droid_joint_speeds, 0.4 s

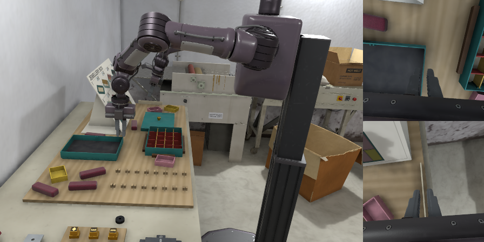R joints 77 48 -94 51 -57 5 -99, 642 -432 74, 29 7 -95, 23 -97 0, 12. L joints 98 18 -127 75 -58 16 -105, 559 132 84, 0 0 -100, -96 -26 0, 13. Torso joints 835. Base. Camera 85 1108 592, 21 -90 -38, -97 -25 6

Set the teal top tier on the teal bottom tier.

[0.00, 0.00, 0.00, 0.01, 0.00, 0.00, 0.00, 0.89, -0.09, -0.02, -0.02, -0.06, 0.05, -0.04, -0.01, 0.89, 0.000, 0.000, 0.000, 0.000]
